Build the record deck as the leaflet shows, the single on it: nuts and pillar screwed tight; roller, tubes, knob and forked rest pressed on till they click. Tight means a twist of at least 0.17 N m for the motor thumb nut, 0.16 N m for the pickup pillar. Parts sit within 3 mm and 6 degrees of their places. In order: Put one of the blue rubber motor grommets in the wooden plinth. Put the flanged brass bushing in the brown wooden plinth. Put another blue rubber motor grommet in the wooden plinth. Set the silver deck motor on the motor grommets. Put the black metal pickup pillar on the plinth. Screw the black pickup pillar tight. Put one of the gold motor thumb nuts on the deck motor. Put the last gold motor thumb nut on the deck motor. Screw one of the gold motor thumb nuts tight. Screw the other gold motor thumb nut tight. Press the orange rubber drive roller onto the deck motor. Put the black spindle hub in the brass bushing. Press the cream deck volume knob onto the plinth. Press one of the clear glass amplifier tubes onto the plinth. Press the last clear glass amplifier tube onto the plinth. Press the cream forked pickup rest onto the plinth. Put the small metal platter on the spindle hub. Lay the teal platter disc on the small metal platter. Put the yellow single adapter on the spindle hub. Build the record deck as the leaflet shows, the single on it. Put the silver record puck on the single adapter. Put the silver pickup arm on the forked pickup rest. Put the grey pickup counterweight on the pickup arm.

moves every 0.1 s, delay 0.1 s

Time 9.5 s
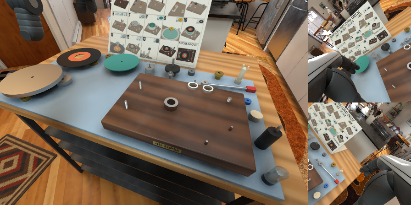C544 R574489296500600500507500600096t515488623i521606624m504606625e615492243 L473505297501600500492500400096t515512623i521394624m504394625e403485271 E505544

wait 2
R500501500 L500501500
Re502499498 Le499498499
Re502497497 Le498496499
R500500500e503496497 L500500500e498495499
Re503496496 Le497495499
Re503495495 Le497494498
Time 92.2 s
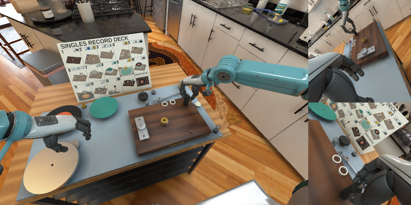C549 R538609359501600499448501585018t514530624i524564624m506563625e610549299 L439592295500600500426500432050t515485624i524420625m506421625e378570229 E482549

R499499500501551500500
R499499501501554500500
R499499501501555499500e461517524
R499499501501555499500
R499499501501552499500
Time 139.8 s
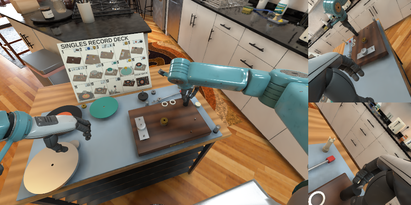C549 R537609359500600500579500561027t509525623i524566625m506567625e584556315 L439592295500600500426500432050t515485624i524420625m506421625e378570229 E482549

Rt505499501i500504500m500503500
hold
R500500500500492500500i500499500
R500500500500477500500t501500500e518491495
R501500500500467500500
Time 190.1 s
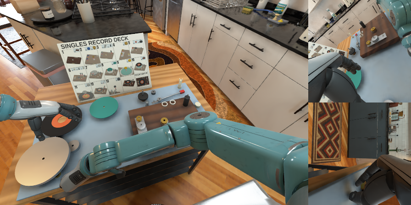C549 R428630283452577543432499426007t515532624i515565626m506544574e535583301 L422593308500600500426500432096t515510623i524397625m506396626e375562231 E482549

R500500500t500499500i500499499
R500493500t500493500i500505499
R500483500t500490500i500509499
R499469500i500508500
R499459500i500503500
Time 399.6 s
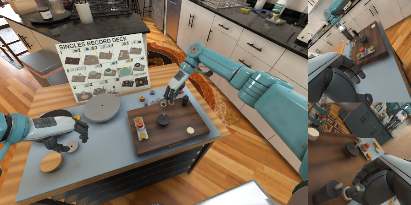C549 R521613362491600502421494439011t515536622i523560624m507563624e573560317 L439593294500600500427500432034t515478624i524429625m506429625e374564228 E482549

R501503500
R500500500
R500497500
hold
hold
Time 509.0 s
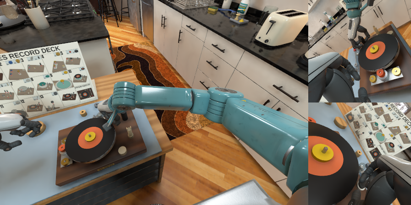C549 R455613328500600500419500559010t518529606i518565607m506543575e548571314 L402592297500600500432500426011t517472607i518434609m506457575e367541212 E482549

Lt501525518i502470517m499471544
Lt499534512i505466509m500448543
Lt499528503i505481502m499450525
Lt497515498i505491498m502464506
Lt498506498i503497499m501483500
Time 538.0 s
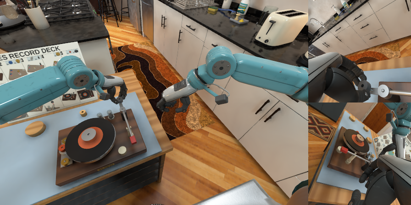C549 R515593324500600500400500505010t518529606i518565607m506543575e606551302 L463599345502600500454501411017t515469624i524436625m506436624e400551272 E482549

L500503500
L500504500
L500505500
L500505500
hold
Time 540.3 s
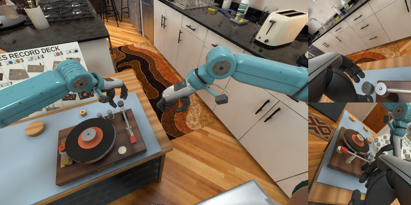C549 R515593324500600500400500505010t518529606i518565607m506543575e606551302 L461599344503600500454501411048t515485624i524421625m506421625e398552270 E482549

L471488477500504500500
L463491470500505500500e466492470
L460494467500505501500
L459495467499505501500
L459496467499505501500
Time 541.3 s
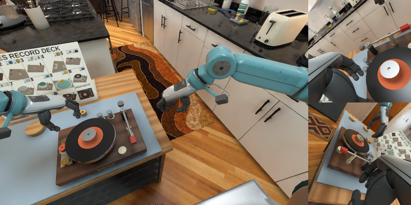C549 R515593324500600500400500505010t518529606i518565607m506543575e606551302 L420593311501600500438501421054t515488624i524419625m506419625e369545230 E482549

L462499470500505501500
L466499473500504501500
L473500478499503500500
L479500483499503500500
L488501491
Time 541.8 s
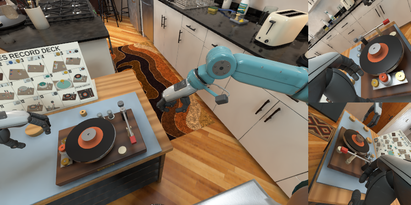C549 R515593324500600500400500505010t518529606i518565607m506543575e606551302 L404592298500600500433500426054t515488624i524419625m506419625e367542213 E482549

L496501497
L500500500
hold
hold
hold
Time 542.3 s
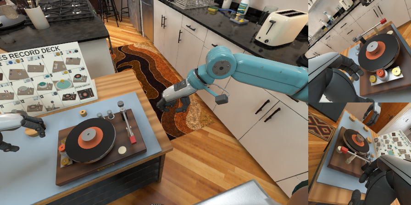C549 R515593324500600500400500505010t518529606i518565607m506543575e606551302 L402592297500600500432500426054t515488624i524419625m506419625e367541212 E482549

hold
hold
hold
hold
hold
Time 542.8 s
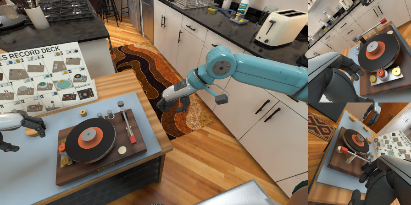C549 R515593324500600500400500505010t518529606i518565607m506543575e606551302 L402592297500600500432500426054t515488624i524419625m506419625e367541212 E482549

done
